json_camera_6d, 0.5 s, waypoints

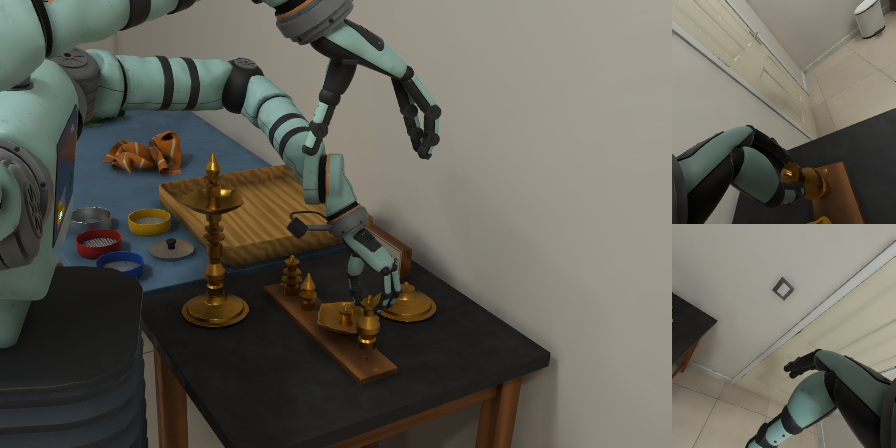R 28 -71 692, -5 92 40, 98 -3 18, 81, tips 13 -10 103, 18 89 104, 3 90 105. L 53 120 1192, -4 91 40, -87 -23 44, 21, tips 13 -19 105, 17 -53 105, 3 -53 105. Base. Camera 701, 5 -92 -40
{"right": {"position": [0.028, -0.071, 0.692], "rotation": [-0.176, -0.402, 0.898, 0.983, -0.029, 0.179], "gripper": 0.081, "thumb": [0.013, -0.010, 0.103], "index": [0.018, 0.089, 0.104], "middle": [0.003, 0.090, 0.105]}, "left": {"position": [0.053, 0.120, 1.192], "rotation": [-0.493, 0.332, -0.804, -0.869, -0.231, 0.438], "gripper": 0.021, "thumb": [0.013, -0.019, 0.105], "index": [0.017, -0.053, 0.105], "middle": [0.003, -0.053, 0.105]}, "base": [0.000, 0.000, 0.000]}

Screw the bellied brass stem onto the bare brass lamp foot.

{"right": {"position": [0.028, -0.071, 0.692], "rotation": [-0.176, -0.402, 0.898, 0.983, -0.029, 0.179], "gripper": 0.081, "thumb": [0.013, -0.010, 0.103], "index": [0.018, 0.089, 0.104], "middle": [0.003, 0.090, 0.105]}, "left": {"position": [0.054, 0.115, 1.190], "rotation": [-0.493, 0.331, -0.804, -0.869, -0.232, 0.437], "gripper": 0.006, "thumb": [0.014, -0.036, 0.100], "index": [0.017, -0.043, 0.102], "middle": [0.004, -0.048, 0.103]}, "base": [0.000, 0.000, 0.000]}
